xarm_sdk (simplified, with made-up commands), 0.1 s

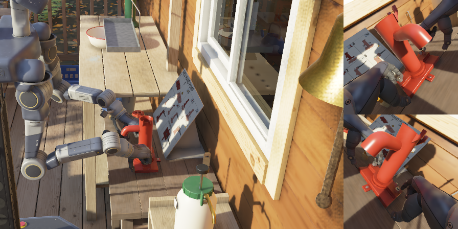R 477 -138 51, 18 19 -96, 89 39 25, 46, tips 15 5 124, 15 88 125, 6 44 74, -10 40 66, -21 40 60. L 476 39 51, 17 -20 -96, -87 43 -25, 45, tips 15 -6 125, 15 -88 126, 7 -43 74, -10 -40 66, -21 -39 59. Base. Camera 243 -1718 1132, 19 86 -47, 98 -18 6
right.set_servo_cartesian([476.7, -138.2, 51.4, 165.7, -5.8, 115.5])
right.set_gripper_position(404)
right.move_thumb(14.8, 5.3, 124.1)
right.move_index(14.8, 88.3, 125.4)
right.move_middle(6.4, 43.6, 74.1)
right.move_ring(-9.8, 40.0, 66.2)
right.move_little(-21.0, 39.5, 59.6)
left.set_servo_cartesian([476.4, 39.1, 51.0, -165.7, -5.9, -117.9])
left.set_gripper_position(401)
left.move_thumb(15.3, -5.6, 124.7)
left.move_index(14.8, -88.5, 125.6)
left.move_middle(6.6, -43.2, 74.0)
left.move_ring(-9.7, -40.2, 65.9)
left.move_little(-21.2, -38.9, 59.2)
base.move(0.0, 0.0, 0.0)

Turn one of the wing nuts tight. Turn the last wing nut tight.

right.set_servo_cartesian([468.0, -145.4, 50.8, 165.7, -5.8, 115.5])
right.set_gripper_position(403)
right.move_thumb(14.9, 5.5, 124.0)
right.move_index(14.9, 88.6, 125.1)
right.move_middle(6.4, 43.5, 74.0)
right.move_ring(-9.9, 40.1, 65.7)
right.move_little(-21.1, 39.5, 59.3)
left.set_servo_cartesian([466.2, 34.7, 50.4, -165.7, -6.0, -117.9])
left.move_thumb(15.3, -5.7, 124.7)
left.move_index(15.5, -89.2, 125.2)
left.move_middle(6.6, -43.2, 74.1)
left.move_ring(-9.8, -40.3, 65.8)
left.move_little(-21.0, -39.0, 58.9)
base.move(0.0, -0.1, 0.0)
